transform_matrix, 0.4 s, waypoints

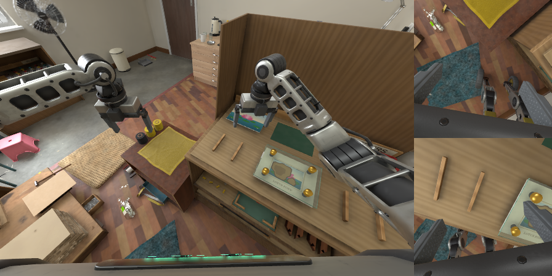R 492 -178 977, 0 0 -100, 0 -100 0, 110. L 460 257 991, 0 0 -100, 0 -100 0, 110. Base. Camera 116 -1 1355, 63 -1 -78, -2 -100 0
right matrix: 1.000 -0.001 0.002 0.492 -0.001 -1.000 0.001 -0.178 0.002 -0.001 -1.000 0.977; gripper: 0.110
left matrix: 1.000 0.000 0.000 0.460 0.000 -1.000 -0.001 0.257 0.000 0.001 -1.000 0.991; gripper: 0.110
base: 0.000 0.000 0.000

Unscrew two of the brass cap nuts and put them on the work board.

right matrix: 1.000 -0.001 0.001 0.492 -0.001 -1.000 0.001 -0.179 0.001 -0.001 -1.000 0.976
left matrix: 1.000 0.000 0.000 0.461 0.000 -1.000 0.000 0.256 0.000 0.000 -1.000 0.991
base: 0.000 0.000 -0.224
